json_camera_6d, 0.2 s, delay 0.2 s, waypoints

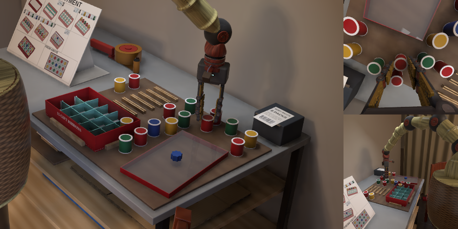R 116 -1 1763, -7 87 49, -96 -19 21, 39. Base. Camera 913, 7 -87 -49
{"arm": {"position": [0.116, -0.001, 1.763], "rotation": [-0.272, 0.454, -0.849, -0.960, -0.191, 0.205], "gripper": 0.039}, "base": [0.000, 0.000, 0.000]}

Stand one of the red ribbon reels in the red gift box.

{"arm": {"position": [0.118, -0.018, 1.753], "rotation": [-0.263, 0.455, -0.851, -0.963, -0.178, 0.202], "gripper": 0.030}, "base": [0.001, 0.000, 0.000]}
